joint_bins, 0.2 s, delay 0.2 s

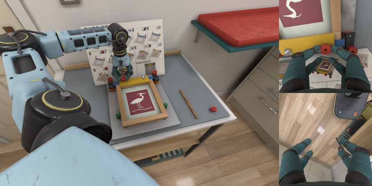R joints 142 91 -132 133 97 -98 -54, 336 -324 153, 0 0 -100, -13 99 0, 70, tips 19 -43 131, 19 43 131, -19 43 131, -19 -43 131. L joints 54 95 -60 106 -89 84 154, 383 475 84, 0 0 -100, -79 62 0, 24, tips 19 20 131, 19 -19 131, -19 -17 131, -19 17 131. Torso joints 638. Base. Head 46 50. Camera 105 56 534, 44 47 -77, 72 -69 0

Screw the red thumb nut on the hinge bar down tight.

128 128 128 128 128 128 128 160 128 128 128 128 128 128 128 128 128 128 128 128 126 126 131 131 127 130 46 9 128 117 123 128 144 119 128 144 119 128 112 119 128 128 128 128 128 128
